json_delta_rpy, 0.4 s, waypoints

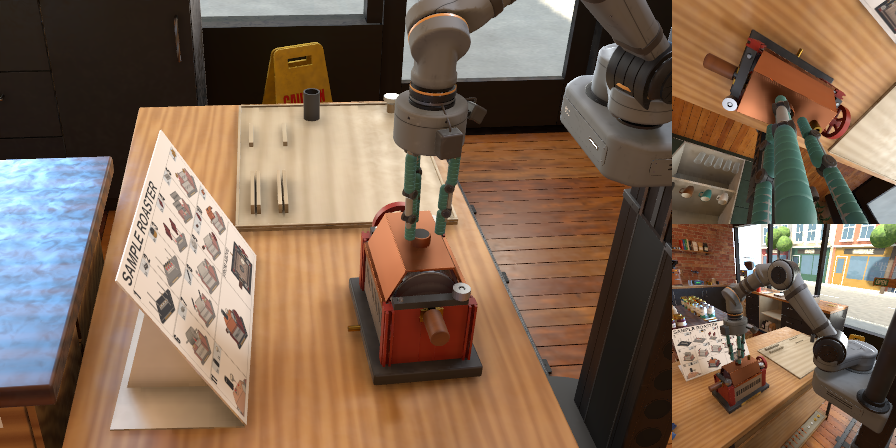R 492 290 219, 0 0 -100, 96 -29 -1, 40. Base. Camera 741 1293 877, -10 -83 -54, -99 11 2

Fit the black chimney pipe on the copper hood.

{"arm": {"position": {"x": 0.1, "y": -0.6, "z": 32.5}, "rotation": {"roll": -0.1, "pitch": 0.3, "yaw": 0.3}}, "base": {"forward": 0.0, "left": 0.1, "turn_left": 0.0}}
